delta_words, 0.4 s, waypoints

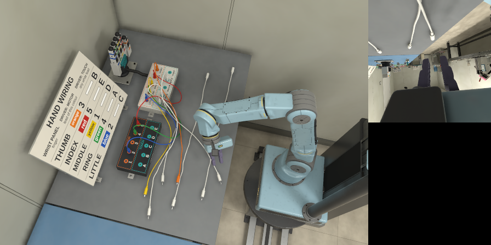R 138 1214 417, 20 71 -67, 95 4 32, 19. Base. Camera 1296, 1 90 43, 100 -1 0

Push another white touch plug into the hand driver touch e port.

R right 2 down 26 near 6 tipnear 5 cw 2 tipright 3
